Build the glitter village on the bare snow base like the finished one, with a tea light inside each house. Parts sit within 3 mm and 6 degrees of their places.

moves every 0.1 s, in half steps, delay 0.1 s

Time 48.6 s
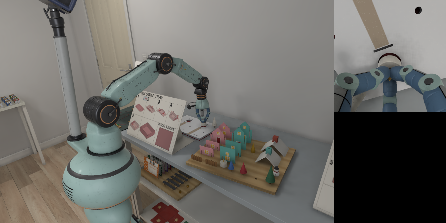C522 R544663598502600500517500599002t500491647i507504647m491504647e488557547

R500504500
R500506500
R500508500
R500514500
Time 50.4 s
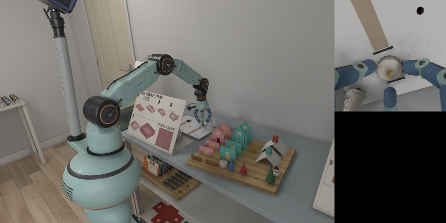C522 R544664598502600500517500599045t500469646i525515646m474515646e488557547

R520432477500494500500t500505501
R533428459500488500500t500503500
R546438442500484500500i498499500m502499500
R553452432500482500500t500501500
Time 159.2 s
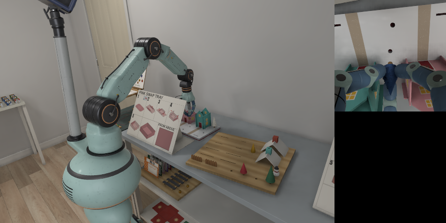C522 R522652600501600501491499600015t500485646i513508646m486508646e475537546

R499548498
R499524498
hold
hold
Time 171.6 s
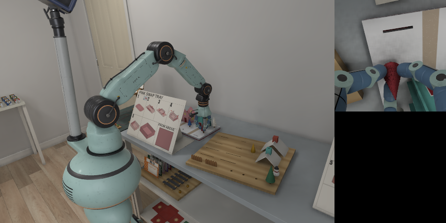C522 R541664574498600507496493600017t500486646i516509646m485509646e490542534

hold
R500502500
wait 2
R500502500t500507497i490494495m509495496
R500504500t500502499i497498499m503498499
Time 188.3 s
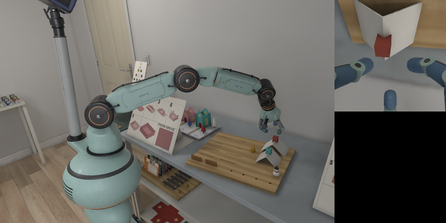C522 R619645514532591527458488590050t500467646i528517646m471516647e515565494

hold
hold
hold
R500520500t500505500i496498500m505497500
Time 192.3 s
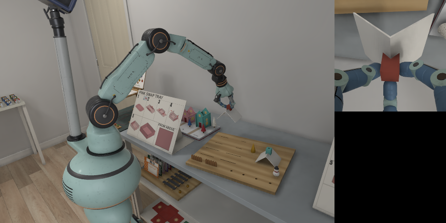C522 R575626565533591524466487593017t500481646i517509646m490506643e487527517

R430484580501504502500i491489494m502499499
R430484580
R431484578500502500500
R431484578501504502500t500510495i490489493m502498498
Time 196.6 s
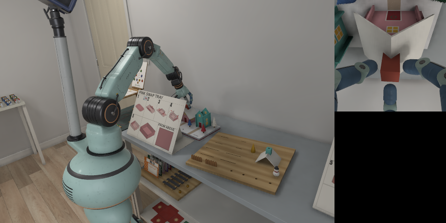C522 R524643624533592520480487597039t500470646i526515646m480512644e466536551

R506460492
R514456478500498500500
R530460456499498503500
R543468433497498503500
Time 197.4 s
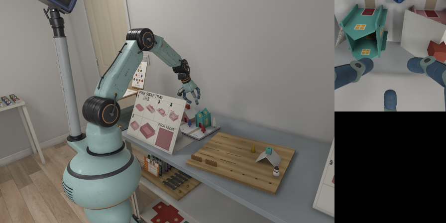C522 R536632605530594518477488597049t500467646i529517646m472516646e470526539

R557512411497496503500
R557512411497496505500
R557510411496496506500
R559512411495496504500
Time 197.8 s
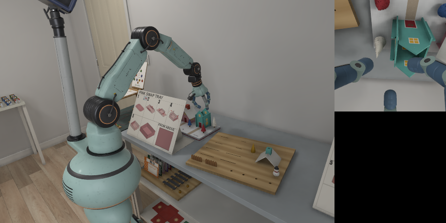C522 R548634586526595517474490596049t500467646i529517646m472516646e477524530

R557512411495496504500
R555514412495498504500
R555514412497498503500
R555512412497496505500
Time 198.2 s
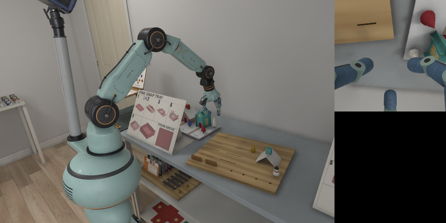C522 R560637566522596515472492596049t500467646i529517646m472516646e484526523

R557512411496496506500
R559512411495496504500
R557512413497496503500
R556512409497496503500
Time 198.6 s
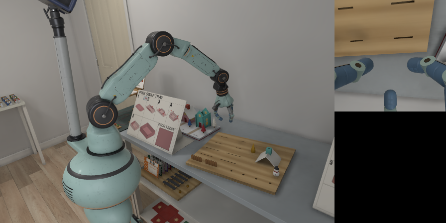C522 R572639547518598513470493595049t500467646i529517646m472516646e492531515

R557512411497496503500
R557512411497496505500
R555514412496496506500
R556514409495496504500
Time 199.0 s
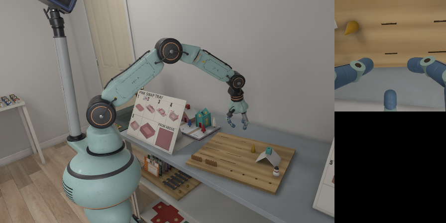C522 R584642527514598512467494594049t500467646i529517646m472516646e501538506

R557514411497496503500
R557514411497496503500
R556516414497496503500
R552520417497496505500
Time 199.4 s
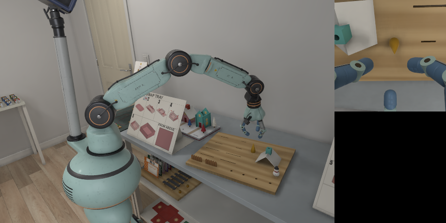C522 R596645508510599509464495593049t500467646i529517646m472516646e509550497

R541522434
R530522456498498501500
R515512480
R504504494
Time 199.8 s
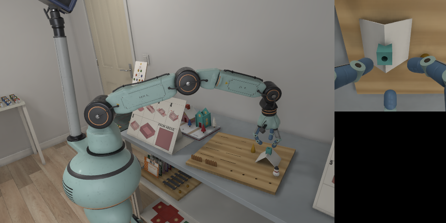C522 R605649493507599508462495592049t500467646i529517646m472516646e516568489

hold
hold
R500516500t500505500i496498500m504497500
R500530500t500511500i490495500m510494500
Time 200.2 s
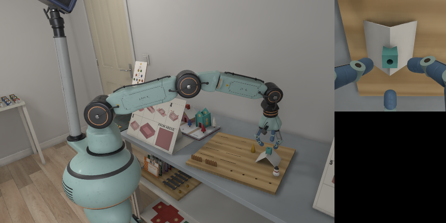C522 R605650492507599508462495592049t500467646i529517646m472516646e516569488

R500534500t500511500i491495500m510494500
R501524502t500505500i491495500m506497500
R500514500t500505500i496498500m504498500
R500504500i497498500
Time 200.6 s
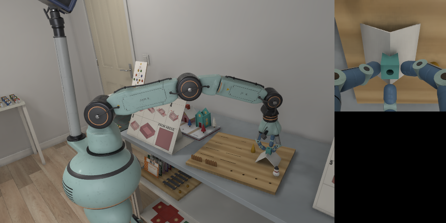C522 R605656492507599508462495592028t500478646i519512646m481511646e517572488

Rt500504499i497498498m505497498
Rt500507497i490493495m510494495
Rt500511494i485490491m515491491
Ri486490492m511494493
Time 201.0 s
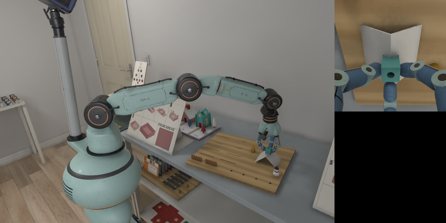C522 R605656492507599508462495592020t500481646i516511646m487508645e517573488

Rt500512495i488488493m507496497
R500498500t500510496i491489495m504498499
R500490500t500508497i494490496m502500500
R500480500
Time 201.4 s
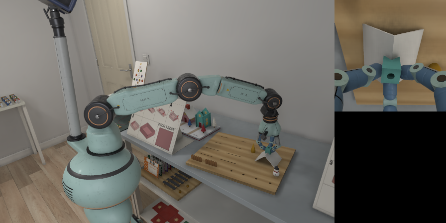C522 R605656492507599508462496592014t500482646i514512645m492505642e517572488

R500472500t500508497
R500472500t500507497m501499500
R500482500i494490496m501500500
Ri495490496
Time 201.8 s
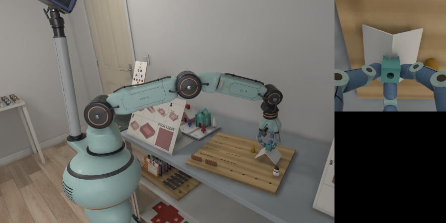C522 R605651492508599508462496592015t500481646i515511645m492505643e516569488

Rt500507497
Rm501500499
R500496500i495491496
R499474503
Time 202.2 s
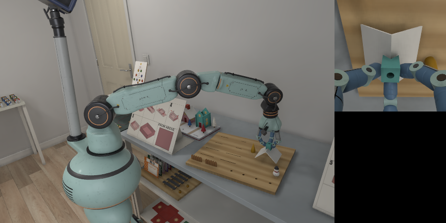C522 R605650492507599508462495592015t500481646i516510646m492505643e516569488

R496452508500502500500i494490496
R485444526t500508496i492490495m502499499
R475450544t500509496i491489495m503498499
R461464566498502501500
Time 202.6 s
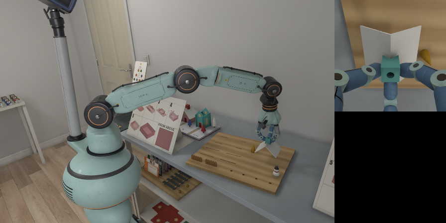C522 R604642495508599508463495593016t500481646i516510646m492505642e514562490

R452478584498504501500t500510496i490488494m503498498
R448482591500504500500t500509496i491489494
R448484591501504502500
R448486591501504502500i492489494m501499499
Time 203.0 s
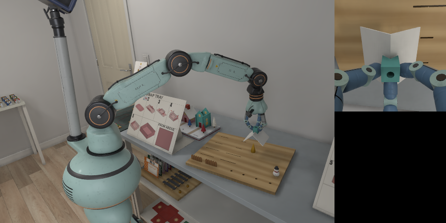C522 R595636512508599507465496593015t500481646i516510646m493504642e507547499

R447486594500504500500
R445486594500504500500
R446486592501504502500
R447486594501504502500t500510496i491488494m502499499
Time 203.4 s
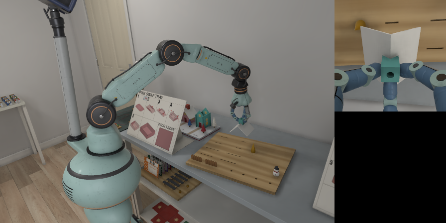C522 R583633532509599507468496595015t500481646i516510646m492505642e500538509

R449486593500504500500
R447484594500504500500
R446486592
R448486591501504502500i492489495
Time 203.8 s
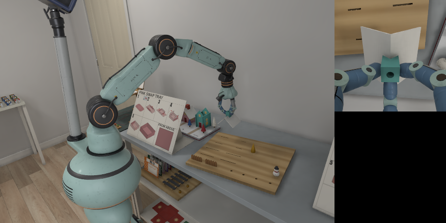C522 R572630552509599506471496596015t500481646i516510646m492505642e493533518

R448486591t500509496m501500500
R447486594500504500500
R448486591500504500500i493489495m500499500
R447484594t500508496m499500500
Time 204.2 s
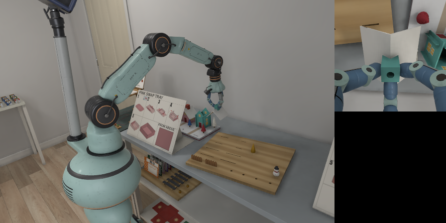C522 R561627572509599506473497596015t500481646i516510646m492505643e487532527

R448486591500504500500i494490495
R454496583t501508497i494490496
R459508573501502502500t500511496i490489494m504498498
R472530549503502501500t500512495i488488493m506496497
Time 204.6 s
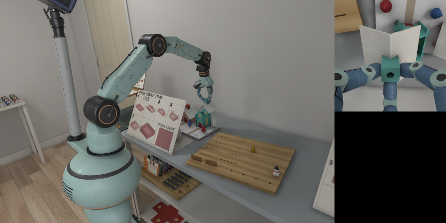C522 R550625592509599505476497597016t500481646i516510646m491505643e482533536

R482548529t501511495i490488493m504498498
R492552513t501509496i492489495m501500500
R497542505500500500500t501508497i493490496m498501501
R500522500t501507497i494491496m497501501
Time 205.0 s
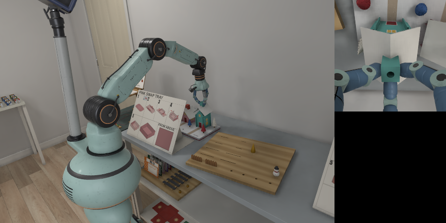C522 R545633600508599506477496597015t500482646i516510646m493504642e482538541

Rt501506497i495492496m497501501
Rt500505498i495494497m499500501
hold
Rt500508496i491492495m503499498
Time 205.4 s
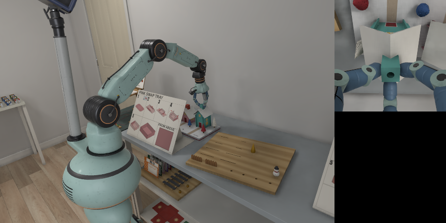C522 R545636600508599506477496597017t500481646i517510646m490506643e482540541

Ri492492495m503499498
R500502500t500506497i494493496m501499499
R502502499500502500500t501508497i492489495
R502502499500504500500t501511495i489487493m504498498
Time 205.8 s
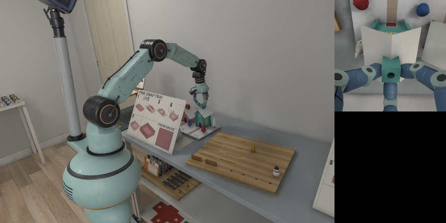C522 R545636600509599506477496597015t500482646i516511646m491505643e482540541

R502504499501504502500t501512495i488487492m506497497
R502504499503504501500t501511495i489487493m505498498
R502506499t501510496i491488494m503499499
R500506500500502500500t501509496i492488494m501500499
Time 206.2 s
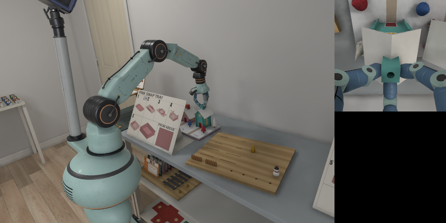C522 R546637599508599507480495598014t500482646i515511646m493504642e483540541

R498506501t501508496i493489495m501500499
R498504501t501508497i494490496m499501501
hold
Rt501509496i491489494m501500499
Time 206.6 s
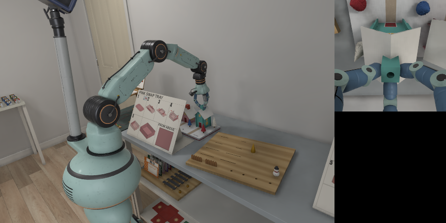C522 R546638600508599507481495598015t500481646i516510646m492505643e483541541

Rt500508496i492491495m503498498
Rt500507497i494492496m501499499
Ri495491496m498501501
R499500498t501509496i492489495m499501500
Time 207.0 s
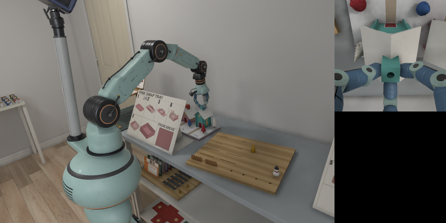C522 R546638599508599506481495598015t500481646i516510646m492505642e483541541

Ri491490495m503498499
Rt500510496i490489494m504498498
Ri491488494m502499499
Rt501508496i493489495m500500499
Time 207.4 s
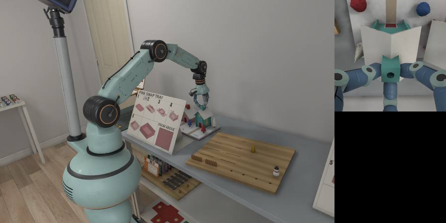C522 R546638599508599507481495598015t500482646i516510646m492505642e483540541

Rt501508497i494490496m499501501
Rt500505498i495493497
Rt500502499i498497499m501500500
R498502501t500499500i501500500m500500499
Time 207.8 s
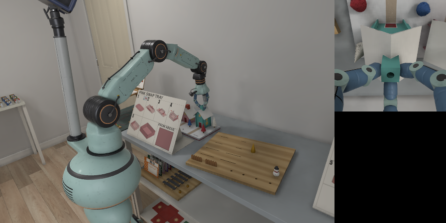C522 R546638599508599507481495598016t500481646i516510646m491506643e483540541

Rt500497500i503501500m498501500
Rt500495500i504502500m495502500
Rt500488500i511506500m486508503
R502498499t500490500i509504500m485508503
